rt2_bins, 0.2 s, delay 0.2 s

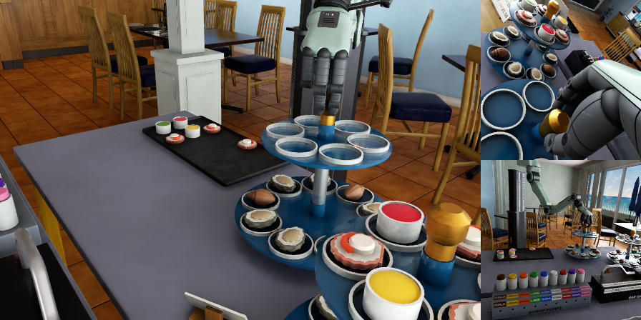R 725 -256 296, 0 0 -100, 92 -39 0, 37, tips 19 27 149, 30 83 150, 8 84 149, -13 48 79. Base. Camera 1436 -491 517, -90 9 -43, 10 100 1

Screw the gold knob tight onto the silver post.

0 128 128 128 128 128 120 179 128 128 128 128 132 128 128 126 128 128 128 128 128 128 128
